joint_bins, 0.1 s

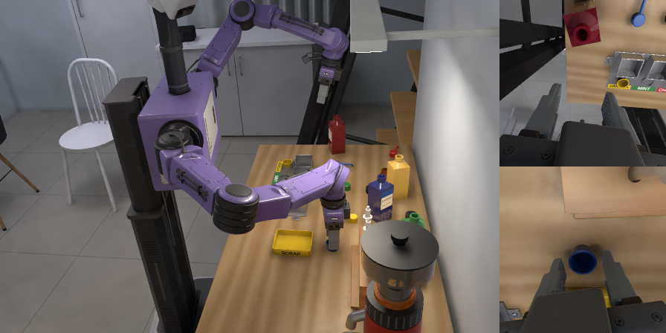R joints 88 59 77 109 -69 -92 78, 472 -247 36, -1 0 -100, 0 -100 0, 48. L joints 147 32 20 90 -10 -98 33, 496 321 233, -21 6 -98, -25 -97 0, 54. Torso joints 705. Base. Camera 370 -1279 905, -9 86 -51, 99 5 -10

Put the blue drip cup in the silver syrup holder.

127 128 128 128 127 129 128 123 128 128 128 128 128 128 128 146 127 128 128 128
